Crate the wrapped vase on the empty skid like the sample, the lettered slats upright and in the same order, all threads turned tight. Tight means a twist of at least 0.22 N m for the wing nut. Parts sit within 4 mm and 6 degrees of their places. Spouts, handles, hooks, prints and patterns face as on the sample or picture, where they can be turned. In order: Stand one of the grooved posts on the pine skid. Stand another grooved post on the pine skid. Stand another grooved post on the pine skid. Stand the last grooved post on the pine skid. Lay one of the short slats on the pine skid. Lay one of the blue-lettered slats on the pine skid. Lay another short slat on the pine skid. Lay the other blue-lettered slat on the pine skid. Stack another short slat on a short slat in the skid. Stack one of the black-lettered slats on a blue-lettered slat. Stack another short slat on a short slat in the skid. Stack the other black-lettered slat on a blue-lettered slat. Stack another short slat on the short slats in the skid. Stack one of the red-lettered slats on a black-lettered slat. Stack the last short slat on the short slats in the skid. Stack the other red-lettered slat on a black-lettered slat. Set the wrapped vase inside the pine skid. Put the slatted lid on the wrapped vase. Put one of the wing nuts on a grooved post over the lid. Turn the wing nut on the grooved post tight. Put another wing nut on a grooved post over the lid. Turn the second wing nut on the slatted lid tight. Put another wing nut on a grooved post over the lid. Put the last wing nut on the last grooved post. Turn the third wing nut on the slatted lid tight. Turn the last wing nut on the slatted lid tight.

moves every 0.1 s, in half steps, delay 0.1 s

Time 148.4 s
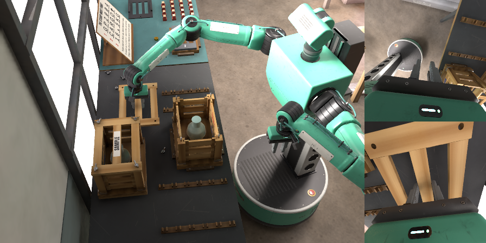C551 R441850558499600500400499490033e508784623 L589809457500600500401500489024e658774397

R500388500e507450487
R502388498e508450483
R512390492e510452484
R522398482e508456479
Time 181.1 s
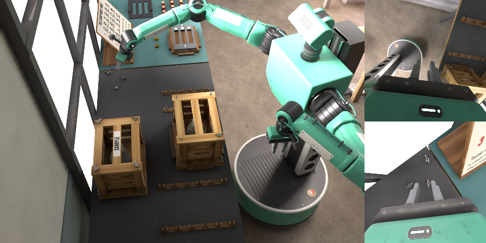C551 R411851623461591513532500595032e516783652 L589809457500600500401500489024e658774397

R502542500
R502518498
hold
hold
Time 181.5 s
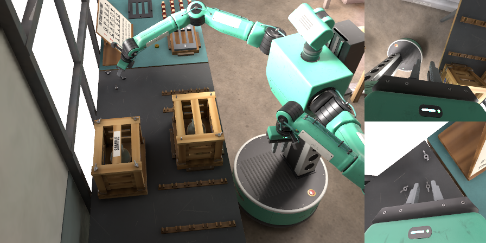C551 R410860623460591513533500594032e515786651 L589809457500600500401500489024e658774397

hold
hold
R502498498
R503496496
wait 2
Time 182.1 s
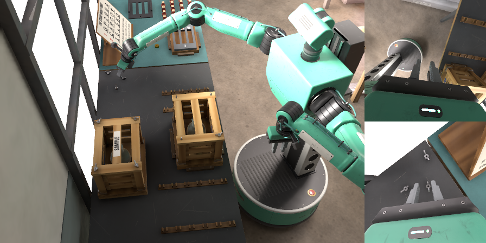C551 R410859623460591513533500594032e515786651 L589809457500600500401500489024e658774397

hold
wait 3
R507512506
R511528508
R509540506e496530501
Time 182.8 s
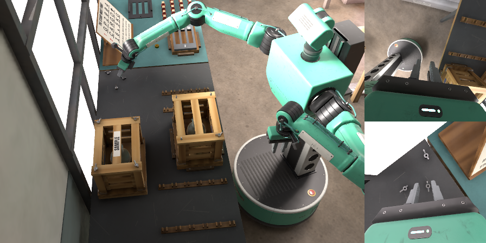C551 R411862623460591513533500594032e515787652 L589809457500600500401500489024e658774397

R505542503500502502500e496532499
R502534502
R502522500
hold
